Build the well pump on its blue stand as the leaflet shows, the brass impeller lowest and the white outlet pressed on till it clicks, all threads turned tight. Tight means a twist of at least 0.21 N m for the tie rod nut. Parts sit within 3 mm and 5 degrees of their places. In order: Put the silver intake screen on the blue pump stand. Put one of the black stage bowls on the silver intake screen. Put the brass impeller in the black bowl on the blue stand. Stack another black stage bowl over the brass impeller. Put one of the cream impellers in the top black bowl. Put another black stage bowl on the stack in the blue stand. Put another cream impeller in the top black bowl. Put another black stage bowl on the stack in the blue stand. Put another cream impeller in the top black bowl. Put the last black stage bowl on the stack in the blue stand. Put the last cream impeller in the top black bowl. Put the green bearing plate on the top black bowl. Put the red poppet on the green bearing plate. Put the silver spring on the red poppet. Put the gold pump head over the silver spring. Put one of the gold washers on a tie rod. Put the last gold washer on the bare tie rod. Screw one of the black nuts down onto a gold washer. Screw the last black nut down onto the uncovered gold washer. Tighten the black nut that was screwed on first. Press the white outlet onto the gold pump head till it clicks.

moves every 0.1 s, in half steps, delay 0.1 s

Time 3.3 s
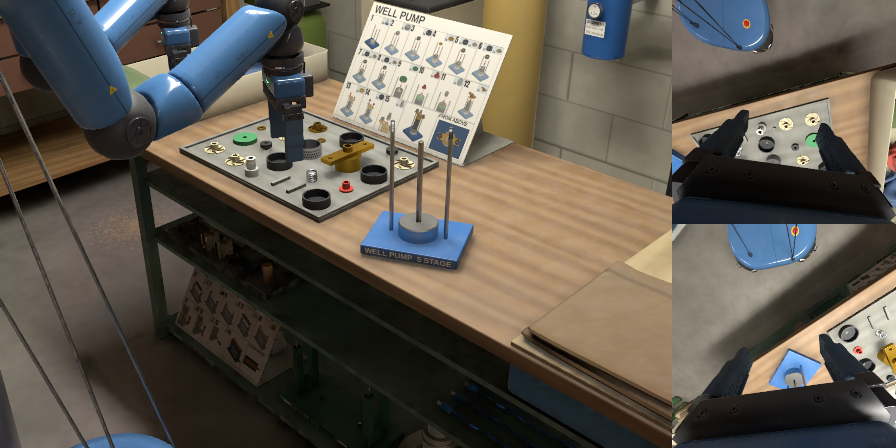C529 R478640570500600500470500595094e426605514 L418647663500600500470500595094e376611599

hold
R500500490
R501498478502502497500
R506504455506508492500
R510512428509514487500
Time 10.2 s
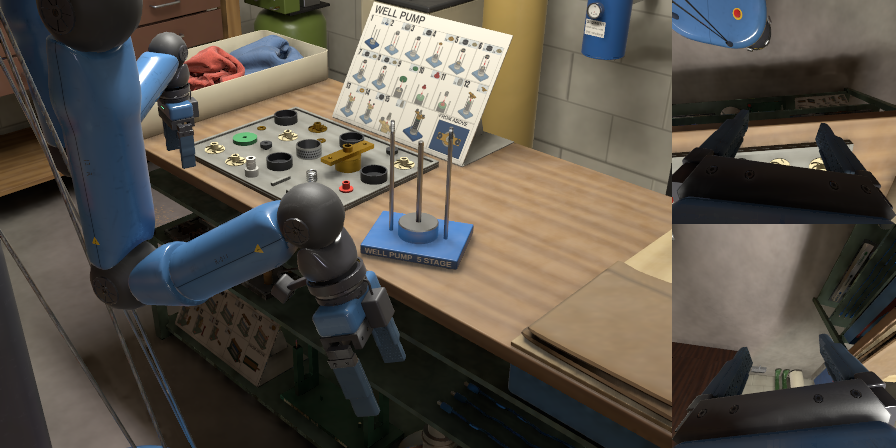C529 R512666449534593487535500594094e430650487 L414686659500600500453500588094e384650588

R500506500
hold
hold
hold
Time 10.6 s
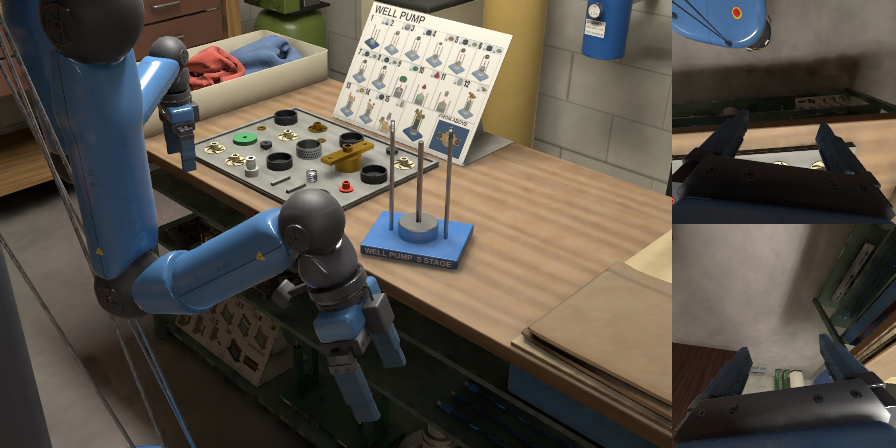C529 R513667449534593487535500594094e430651487 L414686659500600500453500588094e384651588

L513498505501500499476
L531494512503498494500
L555490523509496486500
L576488530515492478500
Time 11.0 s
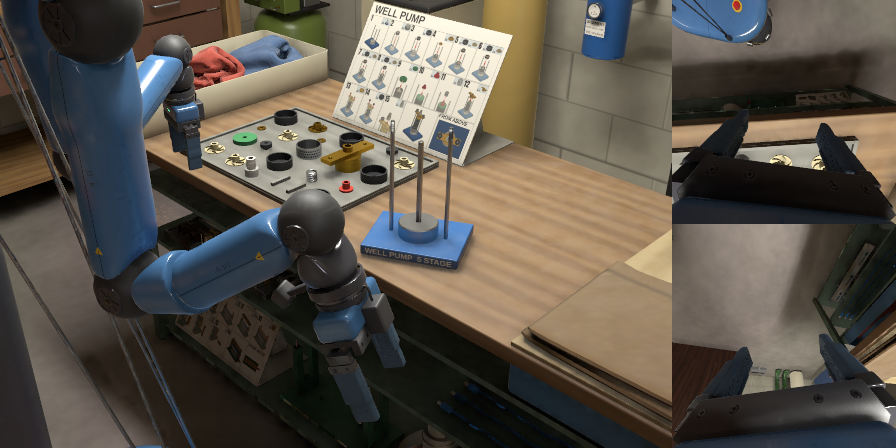C529 R512667449534593487535500594094e430651487 L421685662505600504452499588080e386650591

L589480537518490472500
L595474537516490471500
L597474538516490471500
L598476540516488471500
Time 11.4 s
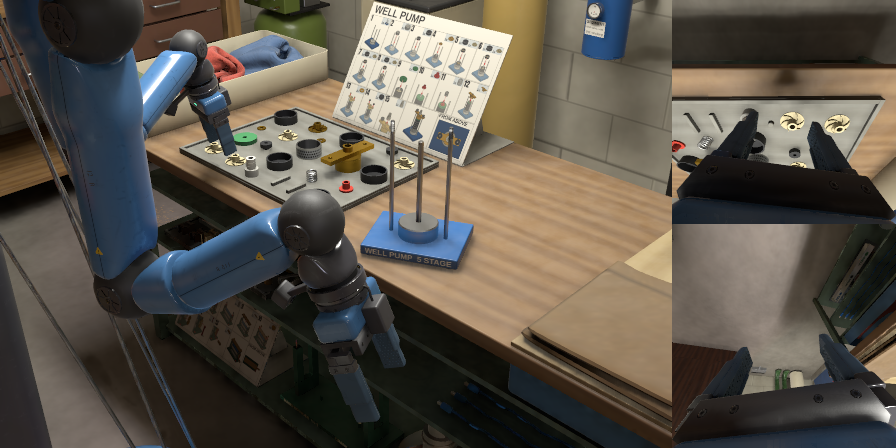C529 R512667449534593487535500594094e430651487 L438681669522596515446499584070e388650593

L598482540518488472500
L598488540519488474500
L598492540519488474500
L597492538519490474500
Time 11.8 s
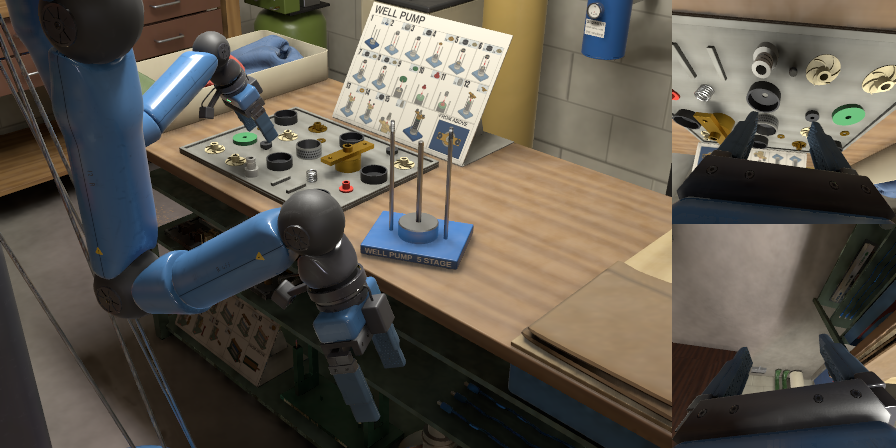C529 R513667449534593487535500594094e430651487 L460678677538587530438500579070e392649597

L594494538519490476500
L587498534518490481500
L562506524513494488500
L536512515507498493500
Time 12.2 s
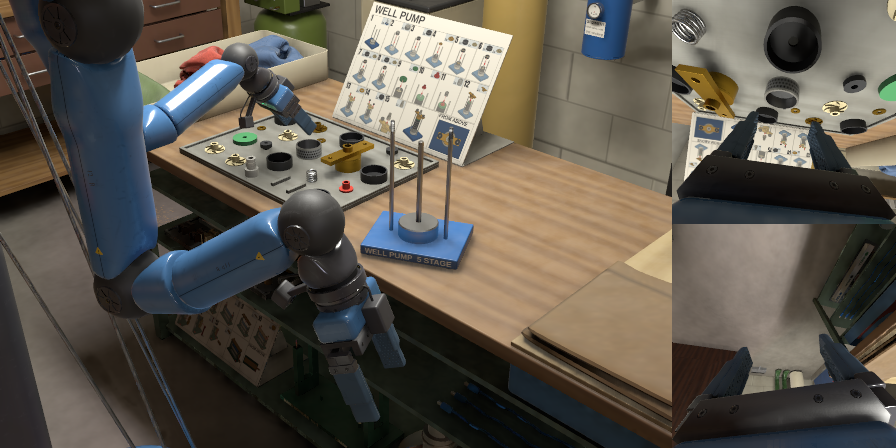C529 R513667449534593487535500594094e430651487 L480677685548575544433500574070e399647601

L517508506
hold
hold
hold
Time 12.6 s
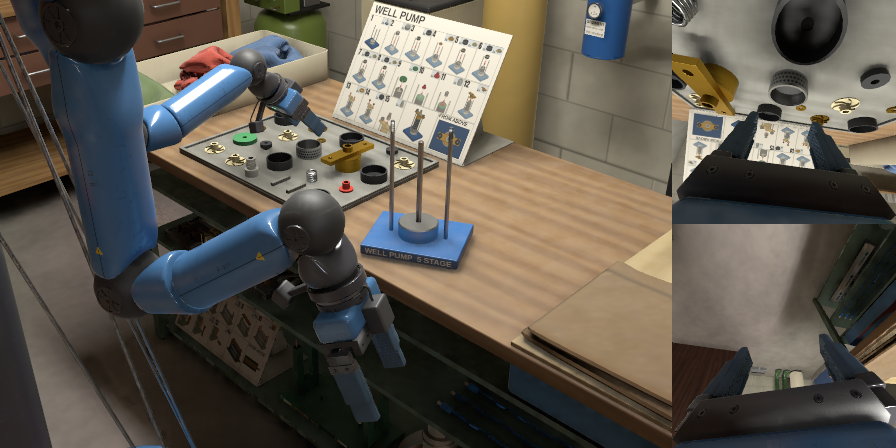C529 R513667449534593487535500594094e430651487 L483678686549574545433500574070e400647601

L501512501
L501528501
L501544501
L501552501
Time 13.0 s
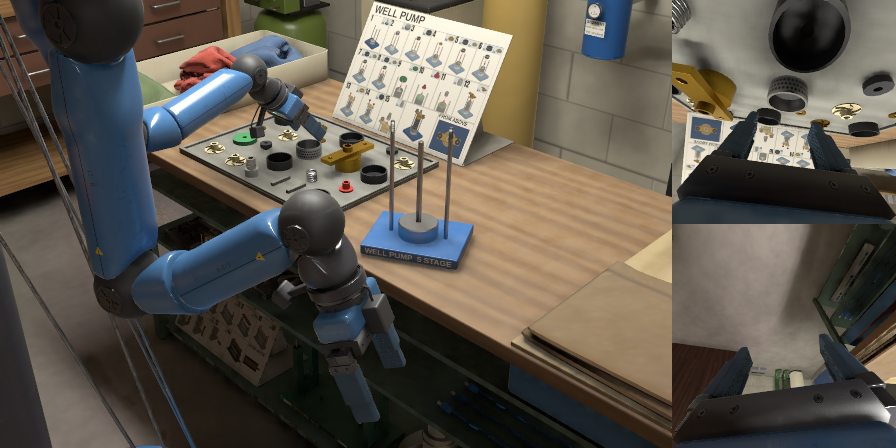C529 R513667449534593487535500594094e430651487 L483682686549574545433500574070e400647601

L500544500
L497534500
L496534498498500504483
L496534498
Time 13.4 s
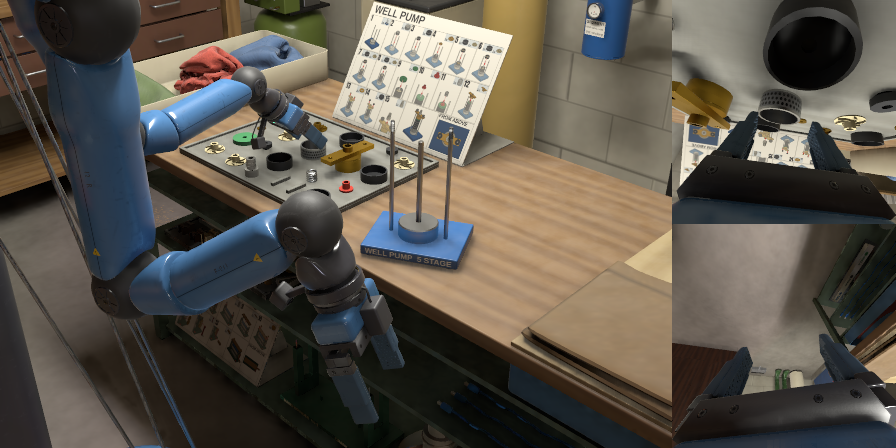C529 R512667448534593488535499594094e430651487 L483687687552572546433501574070e400647601

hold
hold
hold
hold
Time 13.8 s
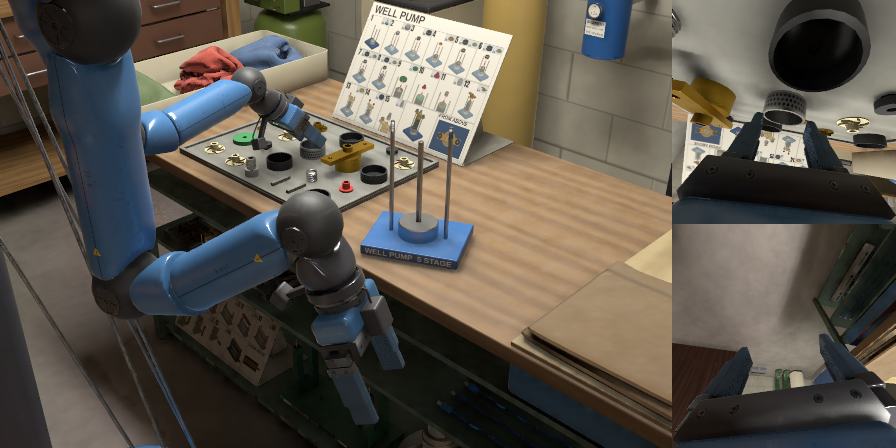C529 R512667448534593488535500594094e430651487 L484687686553572545433503574054e400647601

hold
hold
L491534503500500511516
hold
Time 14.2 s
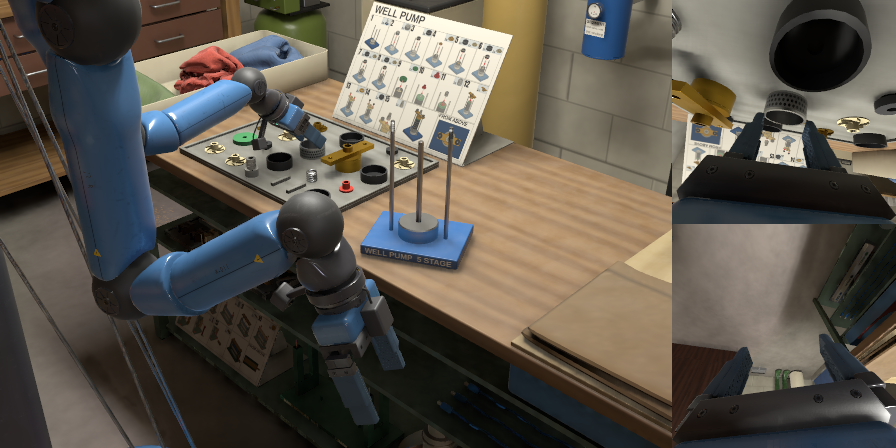C529 R512667448534593488535500594094e430651487 L484687686553572545433503574054e400647601

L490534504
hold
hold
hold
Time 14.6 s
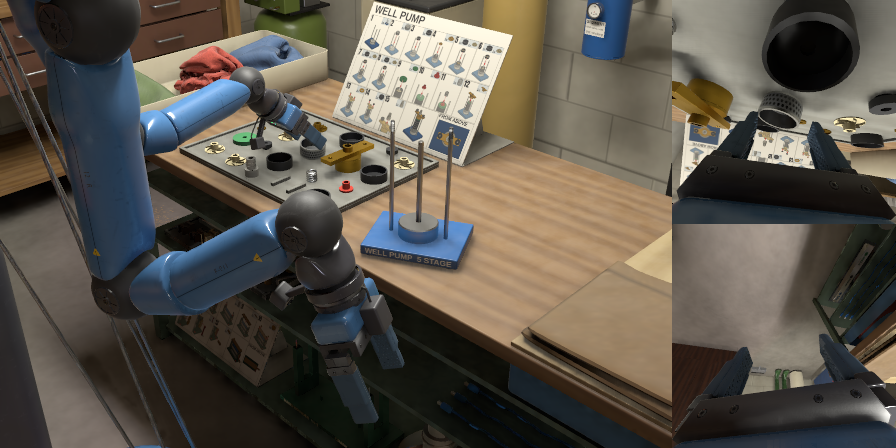C529 R512667448534593488535500594094e430651487 L483687687553572545433503574070e399647601

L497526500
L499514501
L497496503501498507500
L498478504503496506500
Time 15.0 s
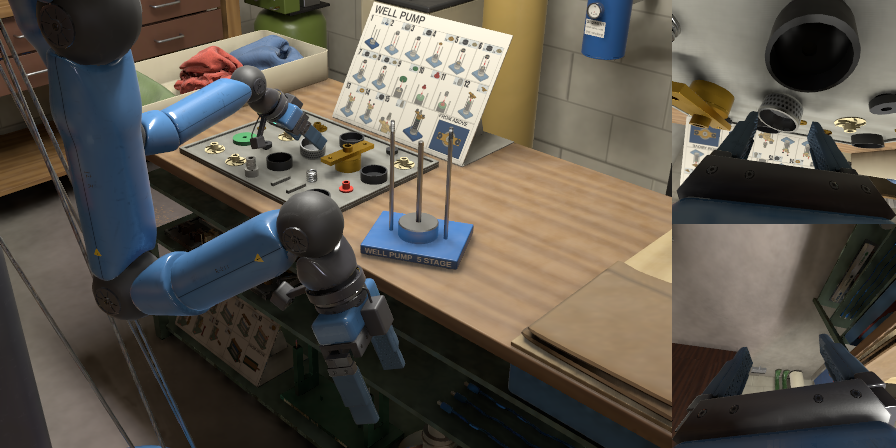C529 R512667448534593488535500594094e430651487 L483687686551574544433502574070e400647601

L497472503501492504500
L496482501501484501500
L494498500501478501500
L496508501501476501500
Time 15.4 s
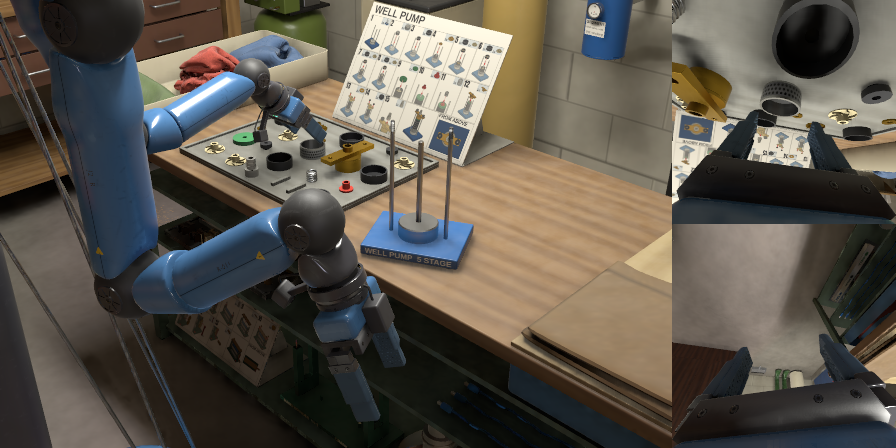C529 R513667449534593487535500594094e430651487 L482683687546574549426500568070e400647601

L494504503500480500500
L494494503500488500500
L496490501500494500500
hold
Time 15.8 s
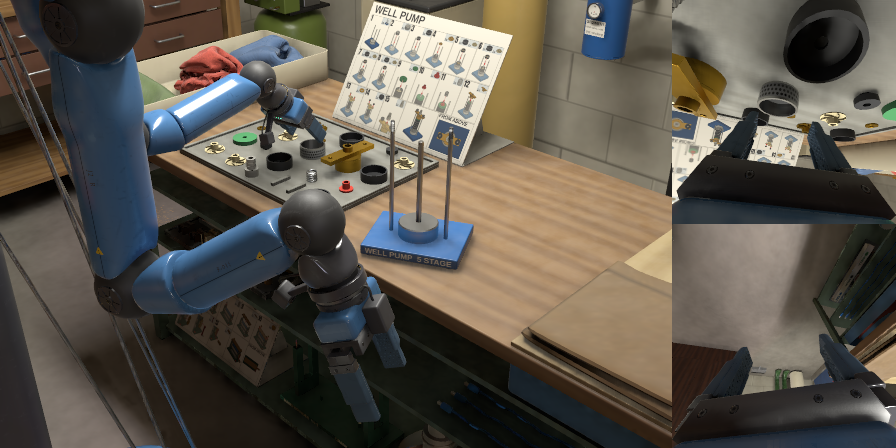C529 R513667449534593487535500594094e430651487 L481683687539574555418500558070e401647600

hold
hold
hold
L504492499
L509486497500498500500
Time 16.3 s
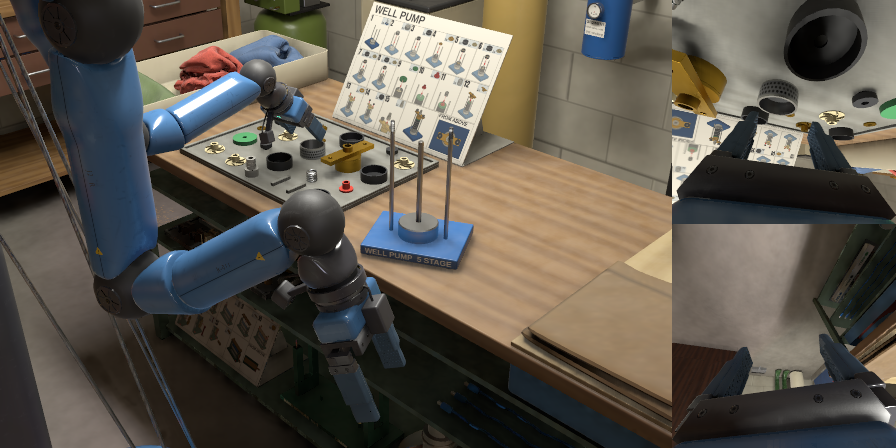C529 R513667449534593487535500594094e430651487 L481682687538574555418500558070e401647600

L510488499500494500500
L507492499500492500500
L509490497
L511488497
